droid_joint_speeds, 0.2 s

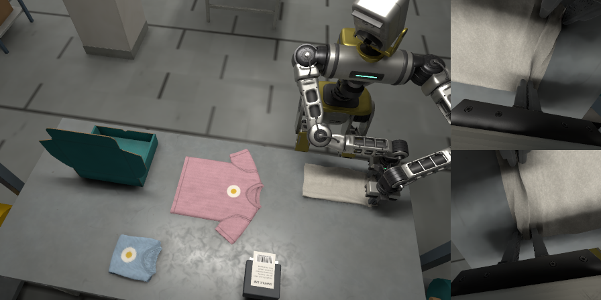R joints 54 -14 -86 76 53 -96 89, 304 147 13, 0 -5 -100, -2 -100 5, 24. L joints 78 34 -105 97 77 -70 -114, 427 129 14, 1 0 -100, 2 100 0, 2. Torso joints 427. Base. Camera 1023 -381 1207, -53 -8 -84, -15 99 0

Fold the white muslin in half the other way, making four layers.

[0.00, 0.01, 0.00, 0.01, 0.01, -0.02, 0.00, 0.83, 0.00, 0.00, 0.00, 0.00, 0.00, 0.00, 0.00, 1.00, 0.000, 0.000, 0.000, 0.00]
